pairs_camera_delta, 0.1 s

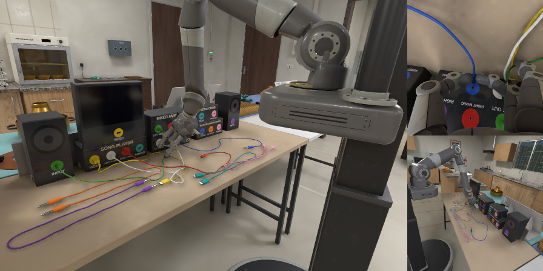R -117 37 1101, -30 69 66, -70 31 -64, 5, tips 0 -18 158, 30 96 176, 0 11 161, -30 94 176. Base. Camera 437, 4 -95 -32

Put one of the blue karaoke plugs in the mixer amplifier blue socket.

position x=-3 y=-3 z=+1 rotation rx=-0.2 ry=+0.7 rz=+0.2 grip=-5 thumb thumb_x=+0 thumb_y=+22 thumb_z=-16 index index_x=+0 index_y=-2 index_z=+1 middle middle_x=+0 middle_y=-36 middle_z=-29 ring ring_x=+0 ring_y=+0 ring_z=+0 | base forward=+0 left=+0 turn_left=+0.0
